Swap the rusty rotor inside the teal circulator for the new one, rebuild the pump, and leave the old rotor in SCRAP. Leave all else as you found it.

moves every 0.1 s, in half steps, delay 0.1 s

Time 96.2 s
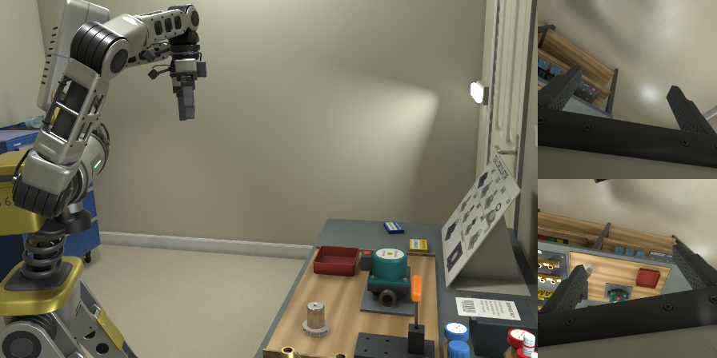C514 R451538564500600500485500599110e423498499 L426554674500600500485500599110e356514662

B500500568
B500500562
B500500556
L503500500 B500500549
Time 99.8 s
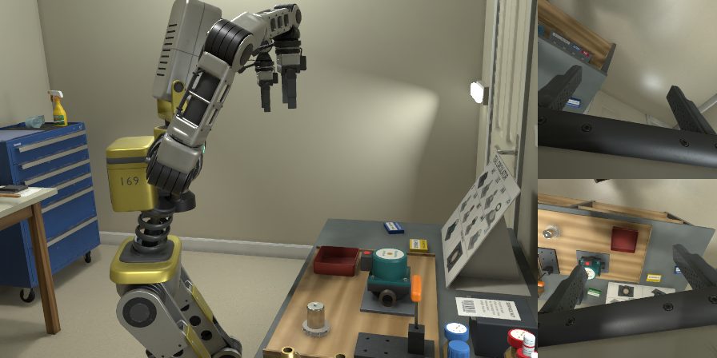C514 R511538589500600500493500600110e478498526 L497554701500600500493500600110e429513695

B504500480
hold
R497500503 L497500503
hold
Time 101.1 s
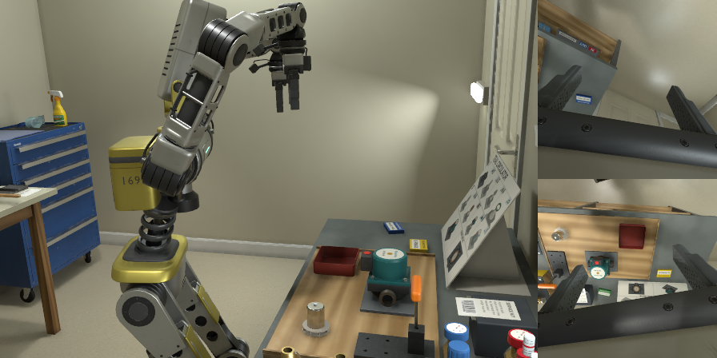C514 R514538582500600500502500600110e476498523 L508554695500600500502500600110e438514695

E378561
E373563
E385557
E413543
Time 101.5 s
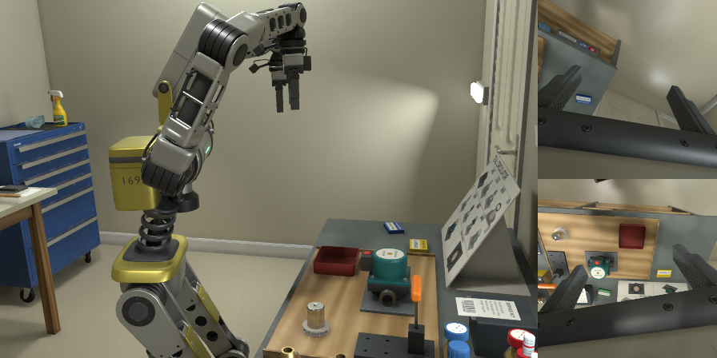C514 R514538582500600500502500600110e476498523 L508554695500600500502500600110e438514695

hold
hold
hold
hold
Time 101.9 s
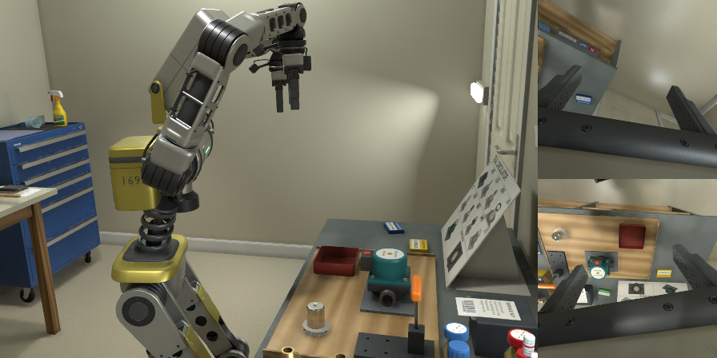C514 R514538582500600500502500600110e476498523 L508554695500600500502500600110e438514695

hold
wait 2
R509512482500512500500
R518524460500524500500
R531538436500534500500
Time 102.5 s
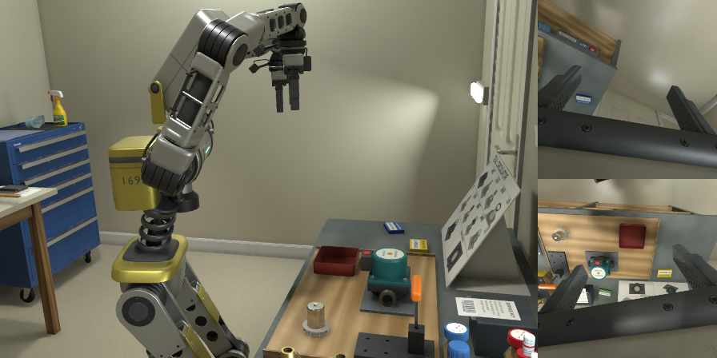C514 R515539581500600500505500600110e476498522 L508554695500600500502500600110e438514695

R538546419500538500500
R542552413500540500500
R541552411500540500500e512528434
R541554411498540501500e519538430
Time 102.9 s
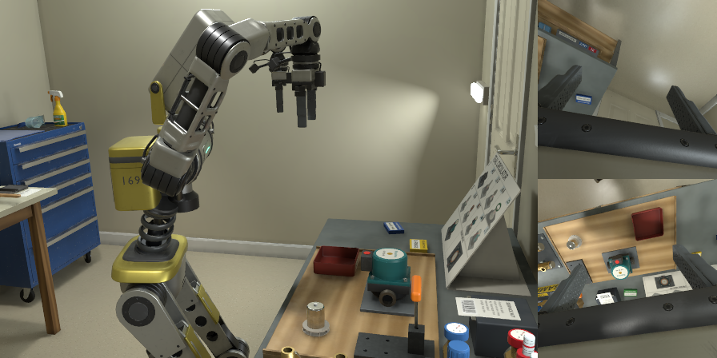C514 R522548565500600500531500595110e476501509 L508554695500600500502500600110e438514695

R541554411500540500500e514538437
R542552413500540500500e509538442
R542552413499540498500e510542444
R542552413497540499500e508540449
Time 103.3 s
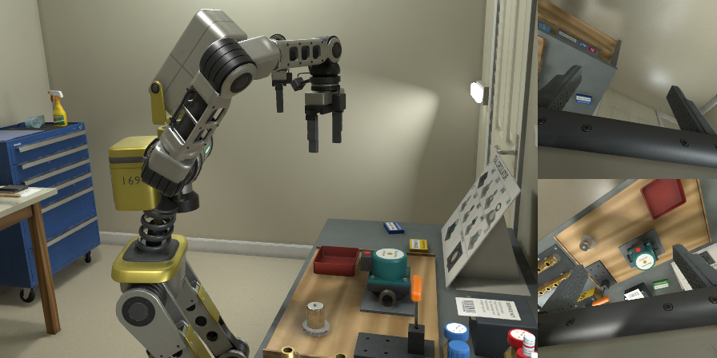C514 R531560546500600501558500581110e479509496 L508554695500600500502500600110e438514695

R541552411500540500500e509546451
R541552411500540500500e507548456
R541554411500540500500e508552458
R542552413499540498500e509548464
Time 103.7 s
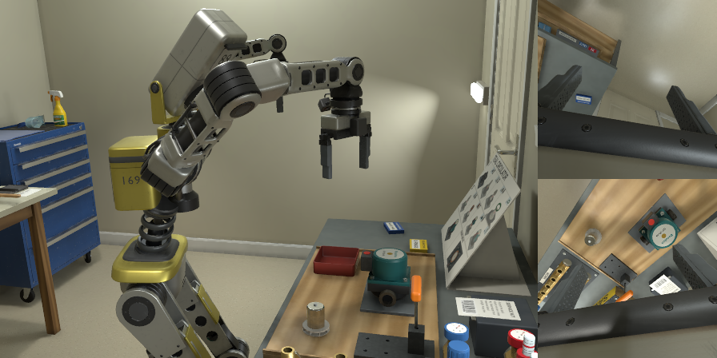C514 R540571527500600500580500561110e481519485 L508554695500600500502500600110e438514695

R542552413499540498500e510550466
R542552413500540500500e510546475
R542552413500540500500e513546480
R542552413497540499500e514546484
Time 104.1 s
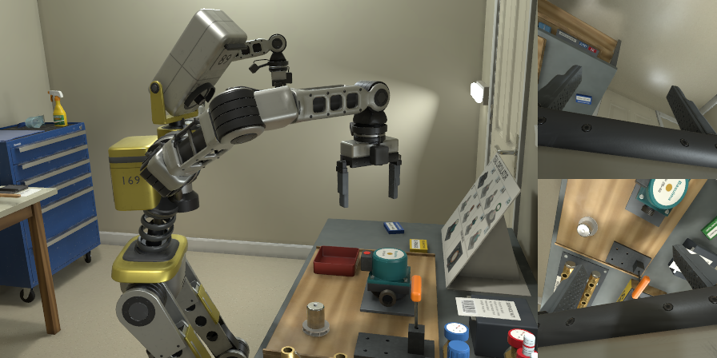C514 R549582508500600501594500534110e483530478 L508554695500600500502500600110e438514695

R541554411497540499500e515540490
R542554413500540500500e518532500
R540554414500540500500
R539550421499540498500
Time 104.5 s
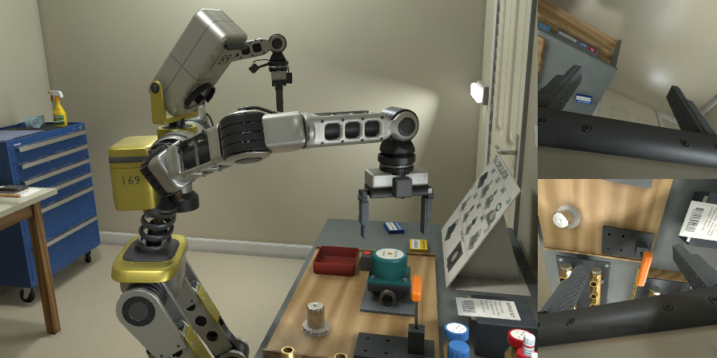C514 R556592491500600500600500509110e487538476 L508554695500600500502500600110e438513695

R536546429499538498500e530542512
R527534447499534498500
R517524467500526500500
R509510487499514498500
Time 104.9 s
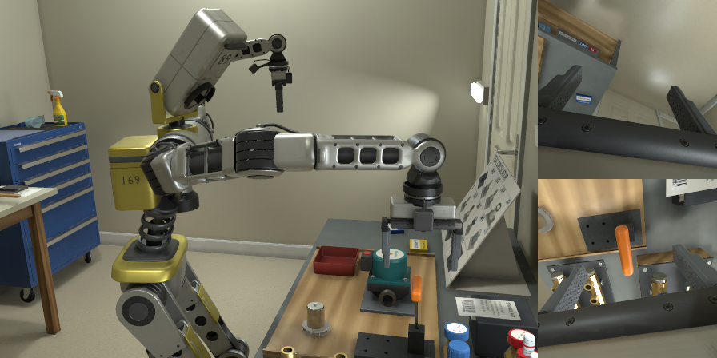C514 R564603475500600500598501479110e493546478 L508554695500600500502500600110e438513695

R503502496
hold
hold
R490516507499500498460
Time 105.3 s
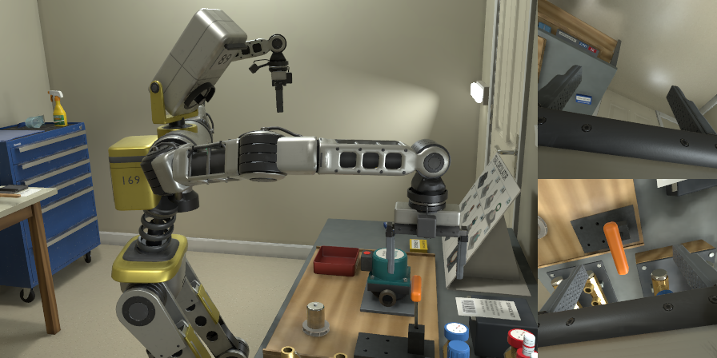C514 R566605472500600500596500471110e494547479 L508554695500600500502500600110e438513695

R482534513499500498460
R485550510499500498460
R494558505499500498474
R498564501500500500500
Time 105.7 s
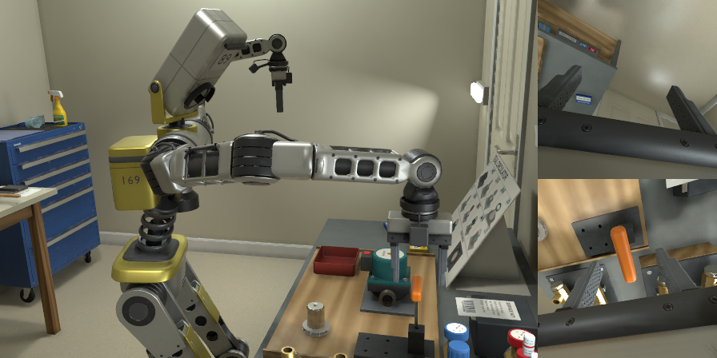C514 R563611474501600499596498471065e491548476 L508554695500600500502500600110e438513695

R500562500
R500550500
R500536500
R502518499
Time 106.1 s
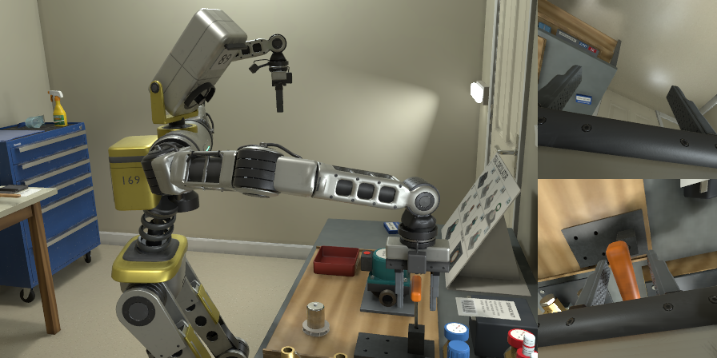C514 R563624474501600499596499471048e492554475 L508554695500600500502500600110e438513695

R500506500
hold
hold
R500500500500500500460
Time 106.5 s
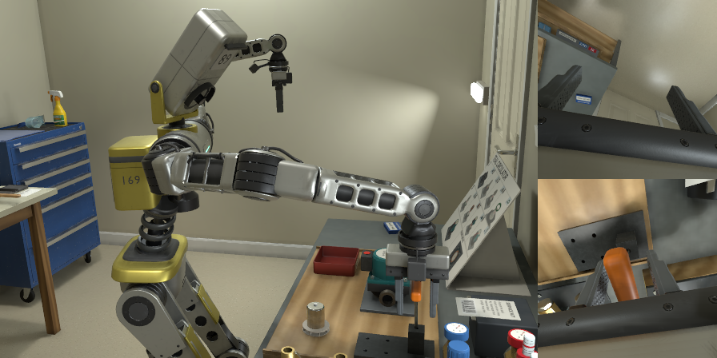C514 R563626474501600499596498471048e492555475 L508554695500600500502500600110e438513695

R500500500500500500460
R500500500500500500466
hold
R500496500
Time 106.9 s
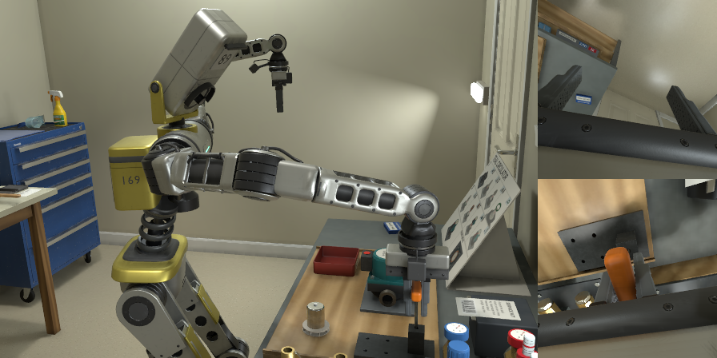C514 R563626474501600499596498471017e492555475 L508554695500600500502500600110e438513695

R502476499
R502452499501500502500
R501434497
R500432500501504502500
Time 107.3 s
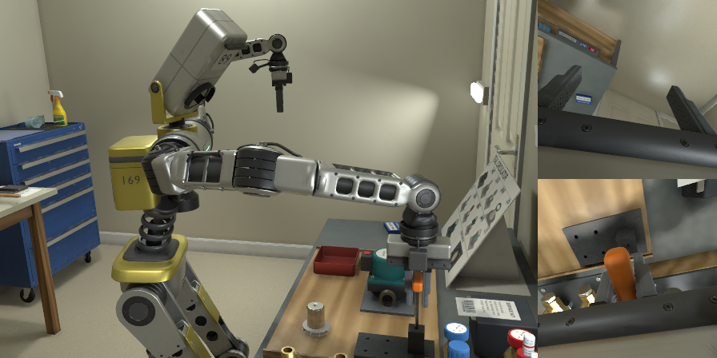C514 R563621474501600499596499471017e492553475 L508554695500600500502500600110e438513695

R499442503501530502500
R502456513501560502500e501474511
R503468534500584500500e503472512
R504476558498598501500e505474515
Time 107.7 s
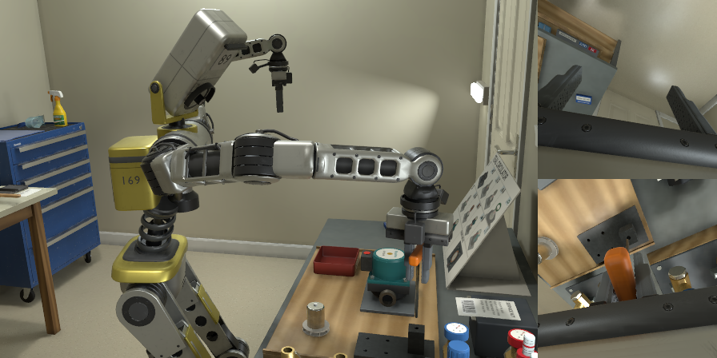C514 R563608475500600500583500444017e491548476 L508554695500600500502500600110e438514695

R502490572500604500500
R502502577500606500500e511494513
R505506573500606500500e512500514
R504506567500604500500e514492520
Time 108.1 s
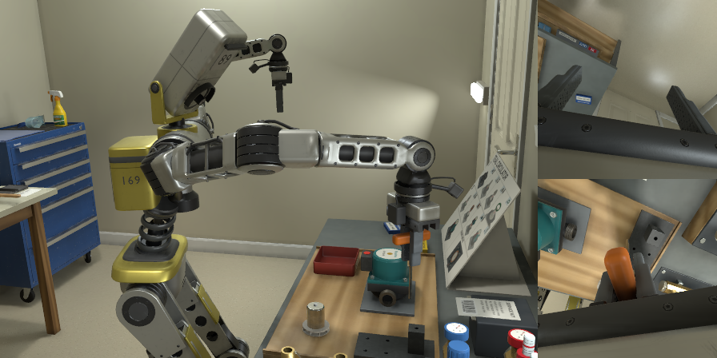C514 R564606489500600500531500405017e493544479 L508554695500600500502500600110e438513695

R502502550500590500500
R502500530500570500500
R500502513500540500500
hold
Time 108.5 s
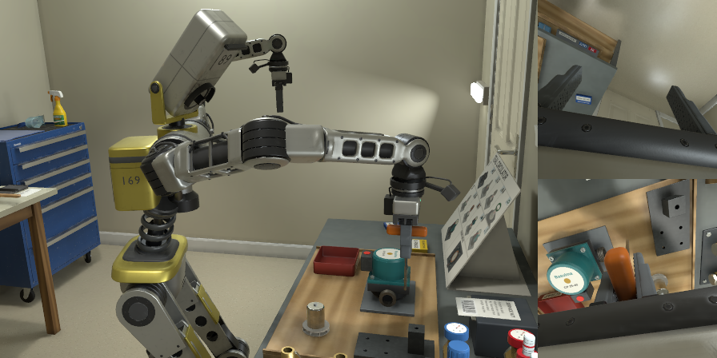C514 R564607500500600500463500407017e495542483 L508554695500600500502500600110e438514695

hold
hold
R495498516502526499500
R486498536502556499500e497502495
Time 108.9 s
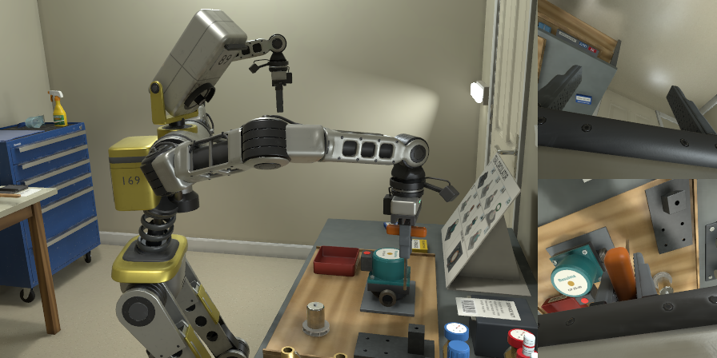C514 R564607500500600500459500409017e495542483 L508554695500600500502500600110e438514695

R478498555500576500500
R472498570500586500500
R469498578500592500500
R469498578500592500500
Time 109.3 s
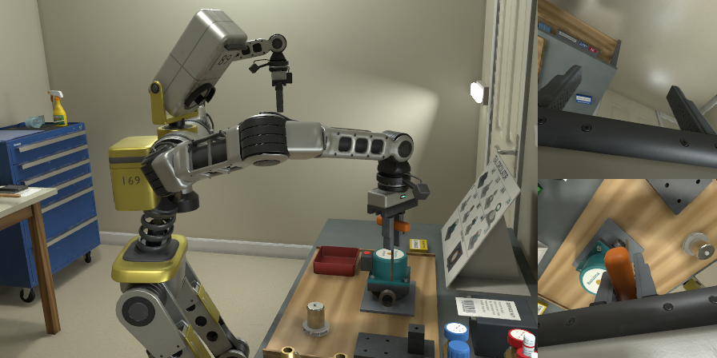C514 R559607513501600500416500445017e495541483 L508554695500600500502500600110e438514695

R473504571501592502500e509488518
R476510561501592502500e510496515
R484516539500580500500
R493518517500560500500
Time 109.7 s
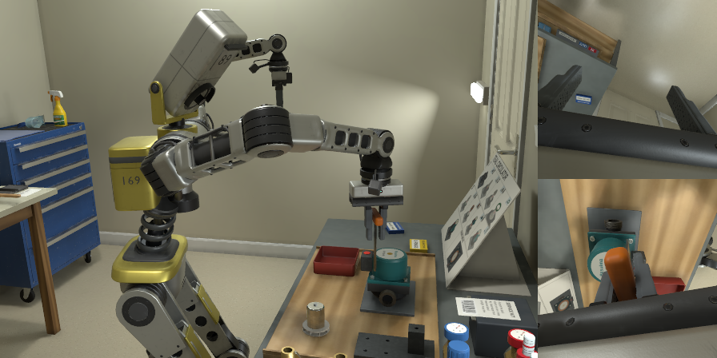C514 R554608527500600500400500508017e496537486 L508554695500600500502500600110e438514695

R499514503500534500500
R500506500
hold
hold
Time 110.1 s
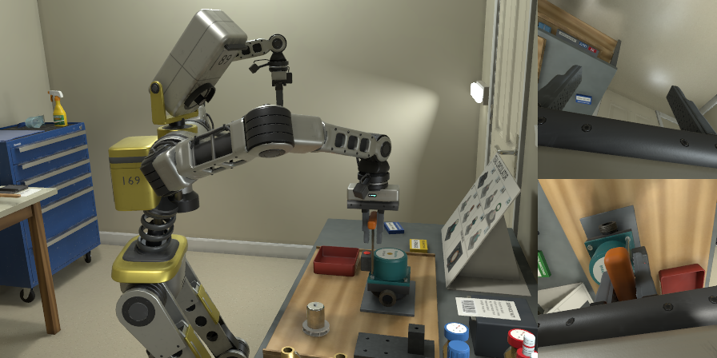C514 R553610528500600500404500529017e497537487 L508554695500600500502500600110e438514695

R500504500
R500510500
R500514500
R500512500
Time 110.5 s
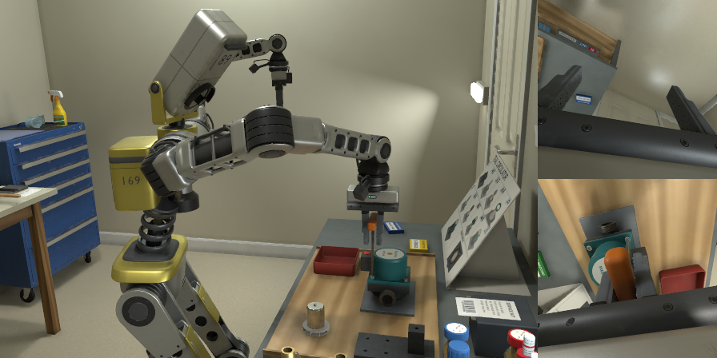C514 R553612528500600500404500529017e497538487 L508554695500600500502500600110e438514695

hold
R500502500
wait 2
R500502500500458500500
R500502500500414500500
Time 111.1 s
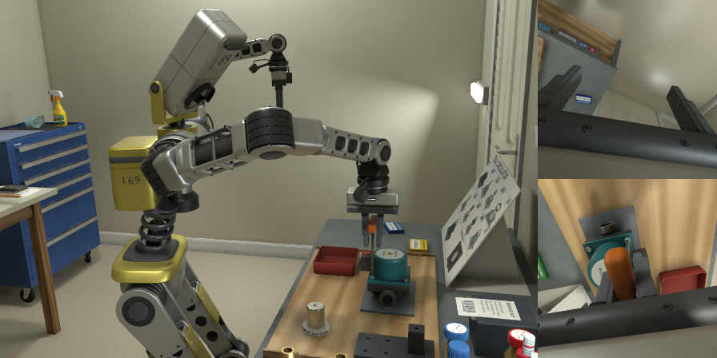C514 R553613528500600500404500529017e497538488 L508554695500600500502500600110e438514695

R500502500500394500500
R500502500500392500500
R499502498500390500500
R499502498500392500500e499508494
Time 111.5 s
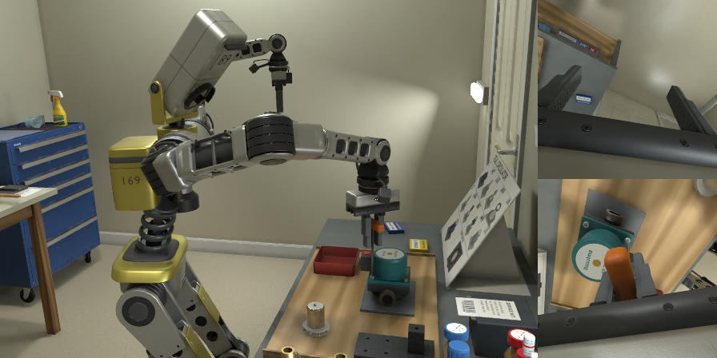C514 R553613528500600500408500460017e497541486 L508554695500600500502500600110e438514695

R499502498500392500500
R499502498500392500500
R499502498500392500500
R499502498500392500500
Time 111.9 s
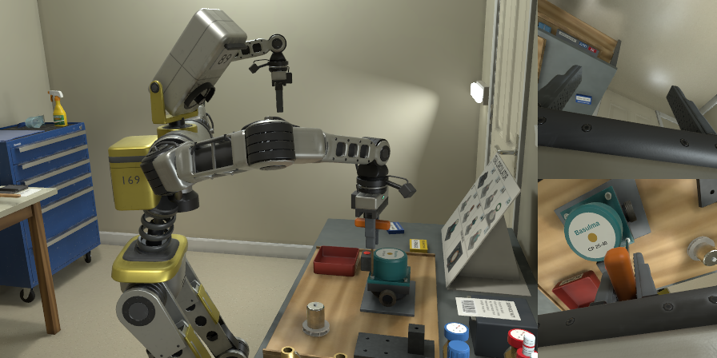C514 R553613528500600500464500407017e497544485 L508554695500600500502500600110e438513695

R499502498500392500500
R499502498498392501500e503506501
R499502498498392501500
R501502497498392501500
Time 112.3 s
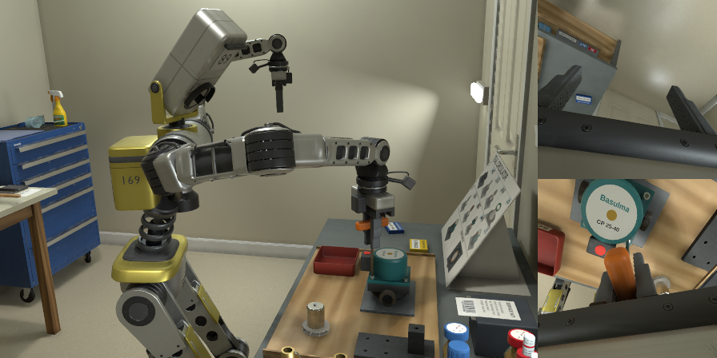C514 R553613528501600500541500409017e497546483 L508554695500600500502500600110e438513695

R501502497500392500500
R501502497500392500500
R501502497500392500500e499504498
R501502497498392501500
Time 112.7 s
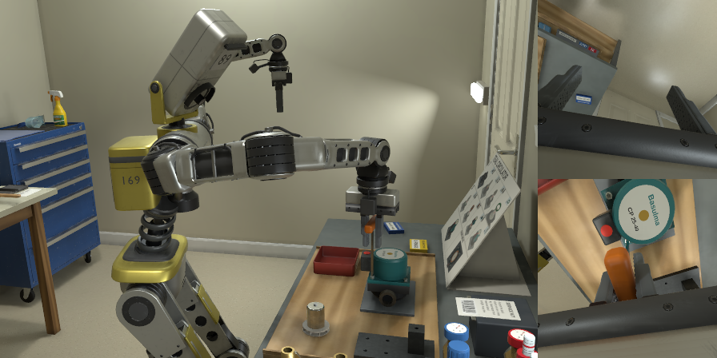C514 R553613528501600500594500466017e497548483 L508554695500600500502500600110e438513695

R502502499498392501500
R502502499498392501500
R502502499500392500500
R502502499500392500500e499504498
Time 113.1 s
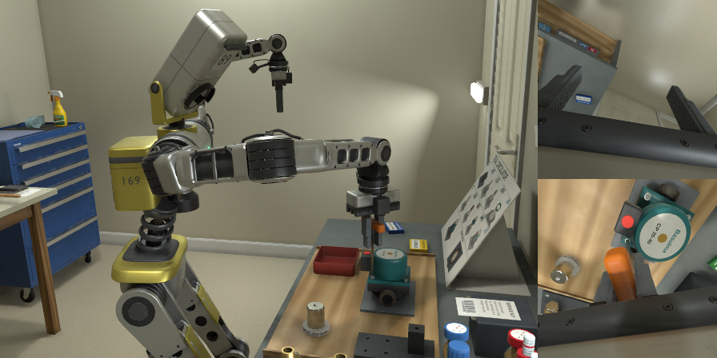C514 R553613528500600500590500543017e497550483 L508554695500600500502500600110e438514695

R502502499500392500500
R502502499500390500500
R502502499500390500500
R500502500500392500500
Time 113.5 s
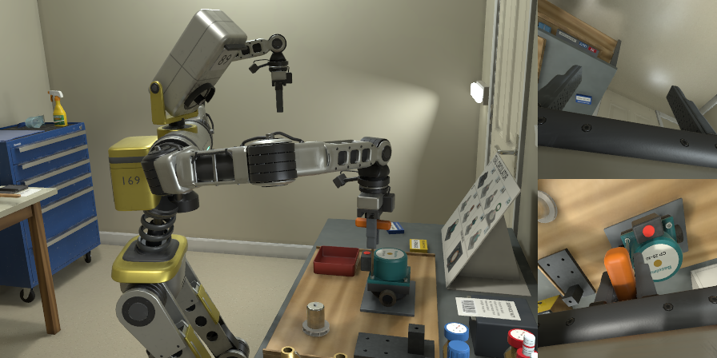C514 R553613528500600500542500591017e498551483 L508554695500600500502500600110e438514695

R500502500499392498500e500500500
R500502500499400498500
R500502500500436500500
hold
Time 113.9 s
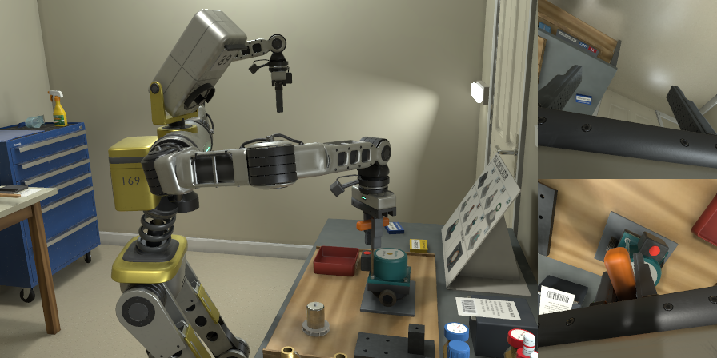C514 R553613528500600500457500590017e498552482 L508554695500600500502500600110e438514695

R502502499498496501500
hold
hold
R500494500500518500500
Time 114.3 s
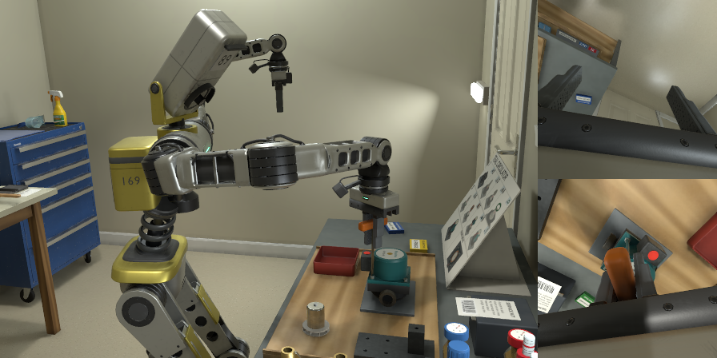C514 R554613528500600500447500585017e498552483 L508554695500600500502500600110e438514695

R500488500500538500500
R500488500499566498500
R500494500499590498500
R499498498500602500500e498488501
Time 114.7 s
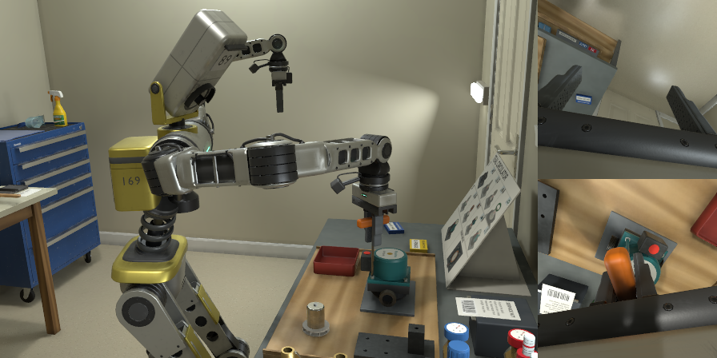C514 R554611528500600500471500596017e498551483 L508554695500600500502500600110e438514695

R501500497502606499500
R500500500502606499500
R498500501500604500500
R500498500500604500500
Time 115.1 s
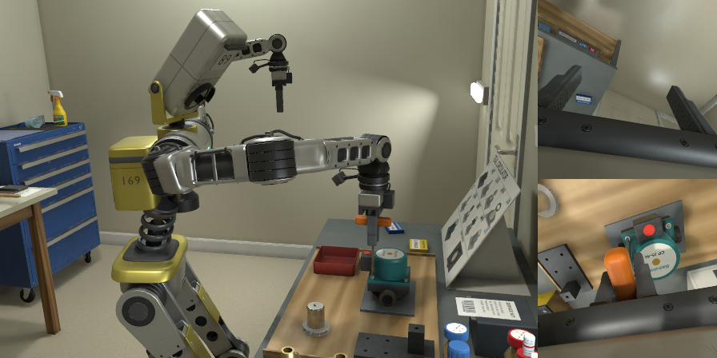C514 R553611528500600500546500589017e497550483 L508554695500600500502500600110e438514695

R499500498500606500500e498490501
R499500498500606500500
R498500501500604500500
R498500501500604500500
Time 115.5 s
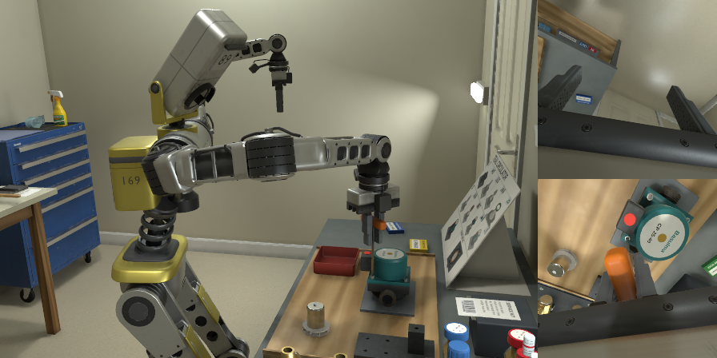C514 R553611527500600500591500541017e497548483 L508554695500600500502500600110e438514695

R498500501500606500500e499488503
R498500501500606500500
R501498502500606500500
R501500502500606500500
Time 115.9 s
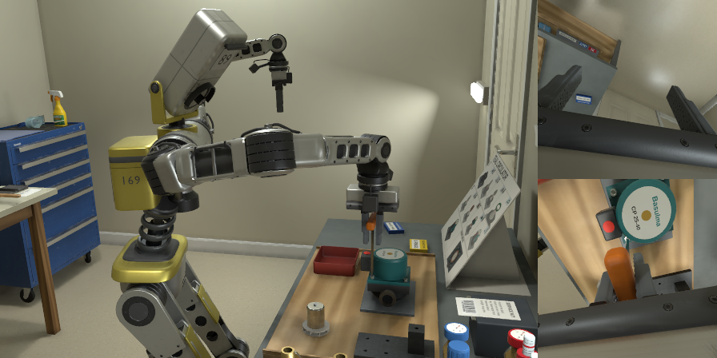C514 R553611528500600500590500457017e497546483 L508554695500600500502500600110e438513695

R500500500500606500500
R498500501499604498500e497486504
R498498501499604498500
R501498502500606500500
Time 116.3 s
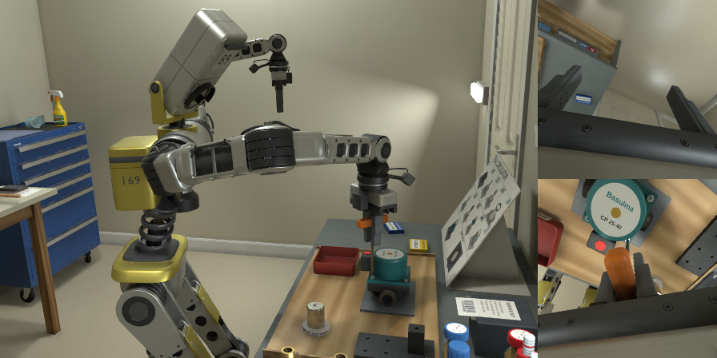C514 R553611528500600500534500406017e497545484 L508554695500600500502500600110e438514695

R501500502500606500500
R500500500500606500500
R500500500500604500500e499482507
R500500500500606500500
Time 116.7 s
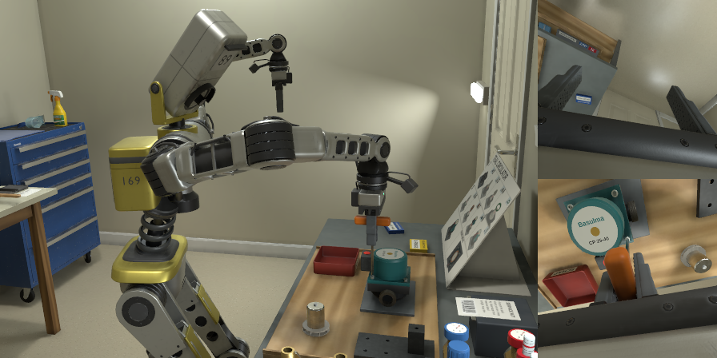C514 R553611528500600500459500409017e497543485 L508554695500600500502500600110e438514695

R503498501500606500500
R501500502500604500500
R502502499500600500500
R500508500500578500500
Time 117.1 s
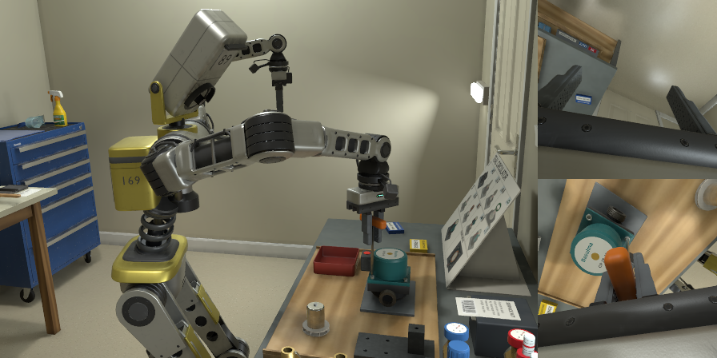C514 R553611528500600500407500464017e497540486 L508554695500600500502500600110e438514695

R500512500500552500500
R500510500500526500500
hold
R500502500
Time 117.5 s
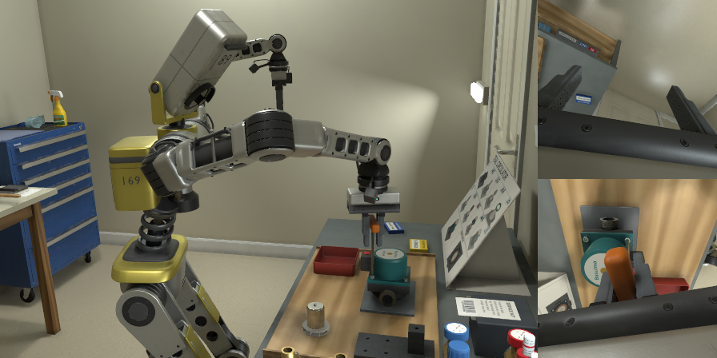C514 R553613528500600500400500505017e497539487 L508554695500600500502500600110e438514695

R500502500500500500500
hold
R500502500500492500500
R500502500500454500500
R500502500500414500500
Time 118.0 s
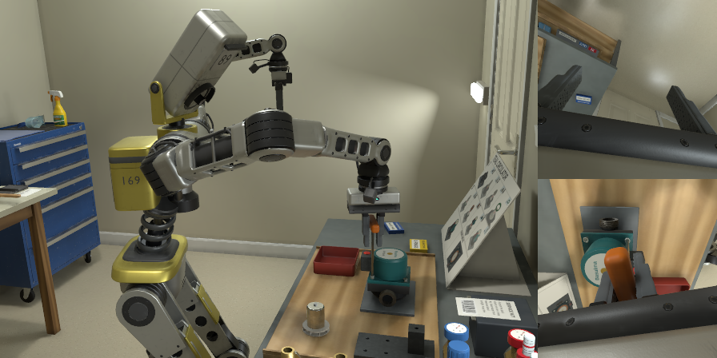C514 R553613528500600500400500505017e497539487 L508554695500600500502500600110e438514695

R498502501500392500500e500508496
R499502498500388500500
R499502498500388500500
R499502498500388500500
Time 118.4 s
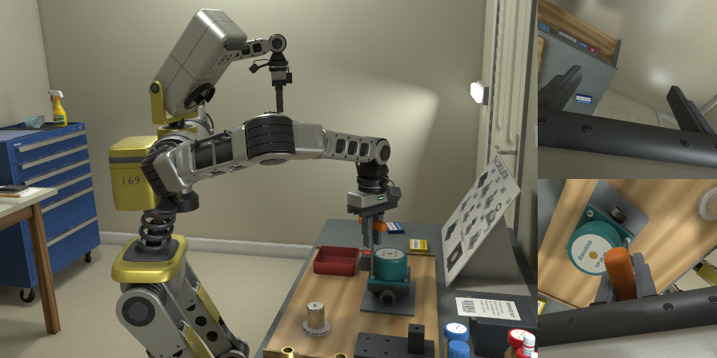C514 R553613528500600500416500446017e497541486 L508554695500600500502500600110e438514695

R499502498500388500500
R499502498500388500500
R499502498500388500500e501508497
R499502498500388500500
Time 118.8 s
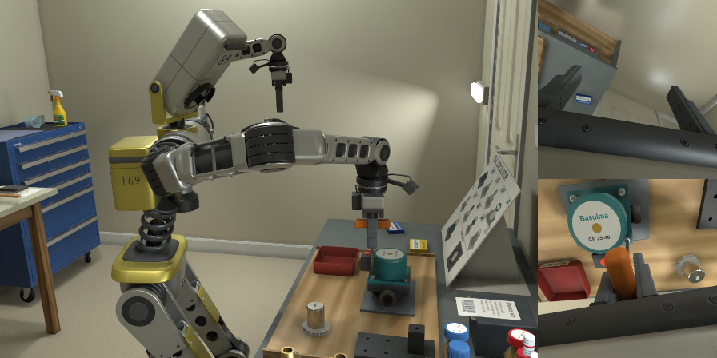C514 R553613528500600500482500402017e497545484 L508554695500600500502500600110e438514695

R499502498498388501500
R501502497498388501500
R501502497499388503500
R501502497501390502500e502506499
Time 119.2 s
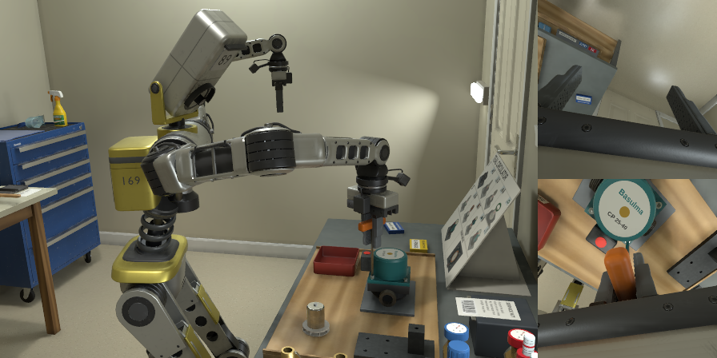C514 R553612528501600500568499427017e497547483 L508554695500600500502500600110e438514695

R501502497500390500500
R501502497500388500500
R502502499498388501500
R502502499498388501500
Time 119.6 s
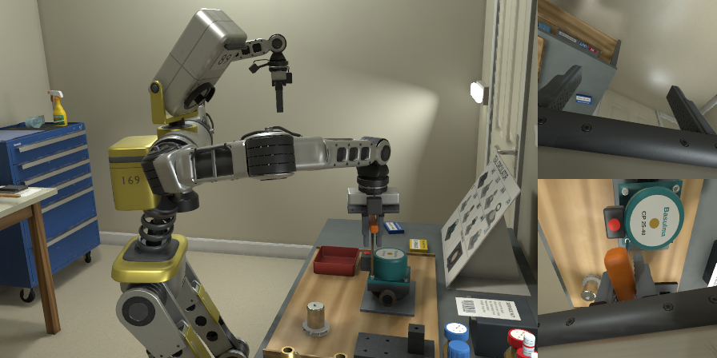C514 R553612528500600500600500499017e497548483 L508554695500600500502500600110e438513695

R502502499500388500500e500502500
R502502499500388500500
R502502499500388500500
R502502499500388500500
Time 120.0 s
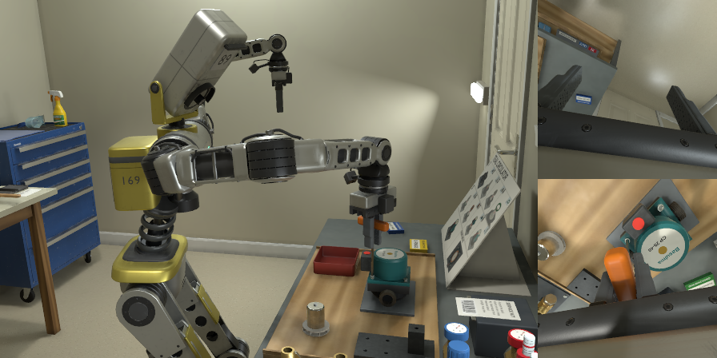C514 R553612528500600500569500573017e498550483 L508554695500600500502500600110e438514695

R502502499500390500500
R500502500500390500500
R500502500500388500500e500502500
R500502500500396500500
